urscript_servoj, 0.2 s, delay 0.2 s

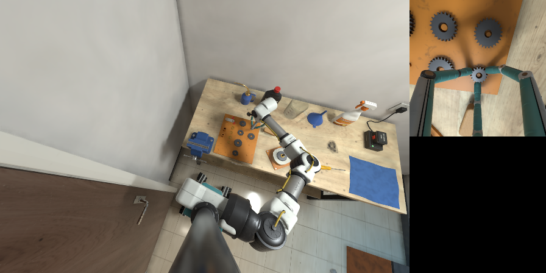R joints 69 23 -85 83 71 -85 71, 630 -72 22, 0 0 -100, 98 -20 0, 29, tips 0 -19 198, 20 13 199, -18 10 199. Torso joints 496. Base. Camera 28 20 1096, 32 17 -93, 46 -89 0
servoj([1.2078, 0.4057, -1.4770, 1.4450, 1.2418, -1.4779, 1.2437])
rq_move(212)
set_thumb([0.000, -0.019, 0.198])
set_index([0.020, 0.013, 0.199])
set_middle([-0.018, 0.010, 0.199])
set_torso([0.496])
set_base([0.000, 0.000, 0.0000])

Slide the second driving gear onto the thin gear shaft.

servoj([1.2268, 0.4147, -1.4629, 1.4690, 1.2565, -1.5054, 1.2521])
rq_move(234)
set_thumb([0.000, -0.008, 0.195])
set_index([0.002, 0.001, 0.193])
set_middle([-0.001, 0.002, 0.193])
set_base([0.000, 0.000, 0.0001])
